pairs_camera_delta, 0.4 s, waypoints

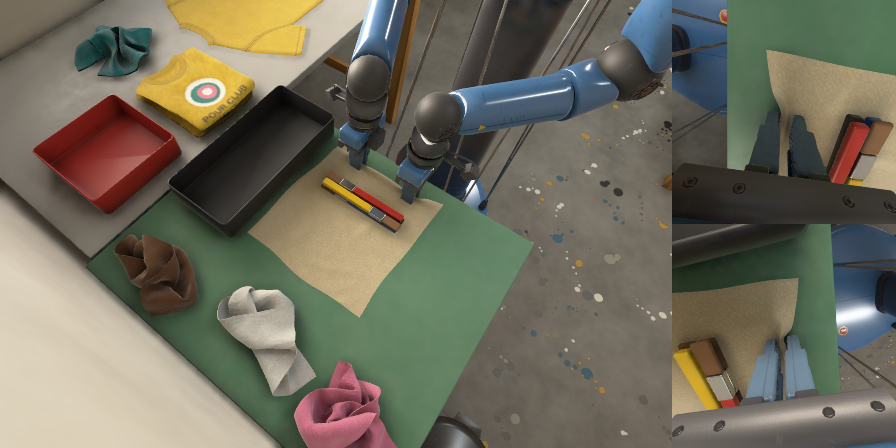R 50 -141 857, -2 48 87, 62 -68 39, 10. L 159 -65 818, -3 49 87, -62 68 -40, 14. Base. Camera 1503, 1 -47 -88

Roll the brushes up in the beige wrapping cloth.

R: position x=-2 y=+3 z=+2 rotation rx=+0.2 ry=+0.0 rz=-0.3 grip=-6 | L: position x=-2 y=+4 z=+1 rotation rx=+0.2 ry=+0.1 rz=+0.0 grip=-7 | base forward=+0 left=+0 turn_left=+0.0
